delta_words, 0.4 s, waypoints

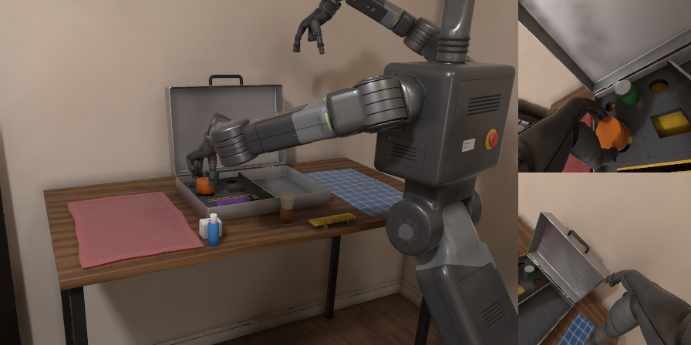R 169 72 1611, 0 100 0, -64 0 77, 96, tips 15 -12 123, 23 106 124, 6 106 125, -10 40 66, -22 39 60. L -158 483 1426, 0 100 0, 67 0 -75, 50, tips 15 -14 124, 24 -80 125, 6 -78 125, -10 -43 56, -22 -42 51. Base. Camera 560, 1 30 95, 100 -4 0

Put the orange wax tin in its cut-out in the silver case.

R right 0 tipaway 0t500500500i499500500m499500500r500500500l500500500 L down 11 away 1 tipaway 0 close 15t501485498i499508499m500508498r500500501l501500501
